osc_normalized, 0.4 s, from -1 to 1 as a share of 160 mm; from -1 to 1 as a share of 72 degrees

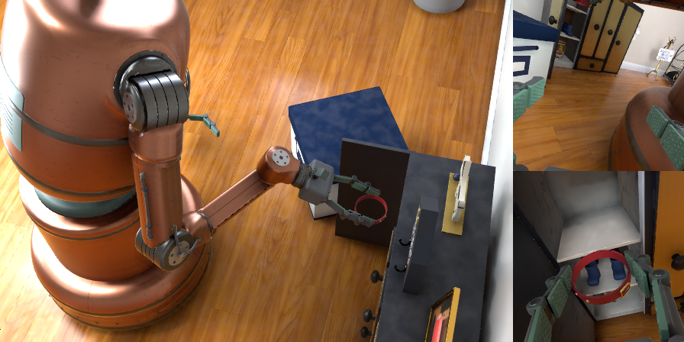R 586 -404 380, 67 -62 -41, -68 -73 0, 77. L 326 119 205, 20 -98 -7, -98 -21 7, 138. Camera -20 -1121 1877, 22 53 -82, 88 -47 -6

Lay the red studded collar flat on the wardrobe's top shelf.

[0.266, -0.256, -0.010, 0.000, 0.000, 0.000, 0.28, 0.000, 0.000, 0.000, 0.000, 0.000, 0.000, -1.00]
